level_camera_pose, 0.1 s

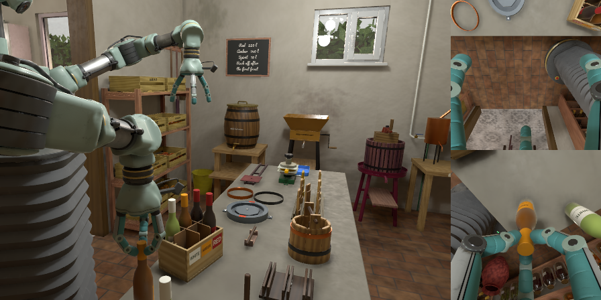R -172 344 580, 0 100 0, 12 0 -99, 13, tips 0 -15 144, 13 7 144, -13 7 145. L -126 62 1158, 0 100 0, 20 0 -98, 142, tips 0 82 147, 71 -41 147, -71 -41 147. Base. Camera 536, 0 22 98, 100 -2 0
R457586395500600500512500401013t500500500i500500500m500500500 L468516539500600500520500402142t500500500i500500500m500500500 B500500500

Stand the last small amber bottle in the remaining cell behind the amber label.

R457585395500600500512500401000t500519490i475486482m526486482
